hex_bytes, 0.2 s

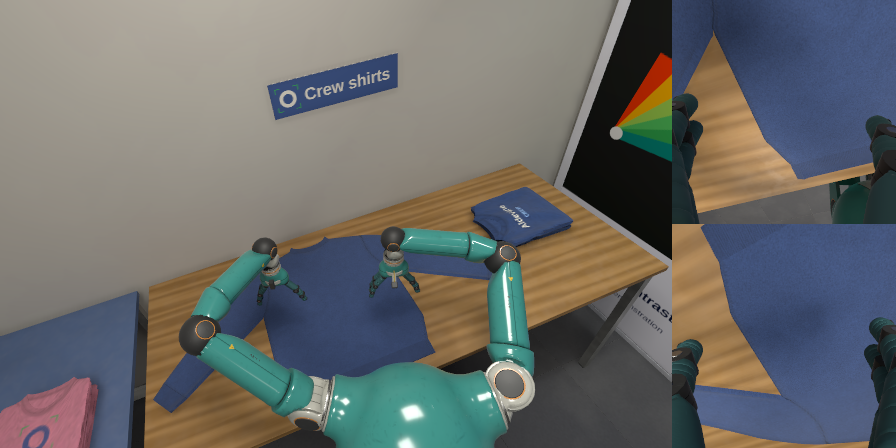R 78 983 744, 0 100 0, -100 0 3, 126, tips 0 -75 146, 12 74 147, -12 74 147. L -293 983 742, 0 100 0, 100 0 -3, 126, tips 0 75 145, 12 -74 147, -12 -74 147. Base. Camera 1185, -8 67 74, 99 11 0

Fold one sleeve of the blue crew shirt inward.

8008008008008008000008008008008008008008008008008008008008008008000008008008008008008008008008008767DF7AE
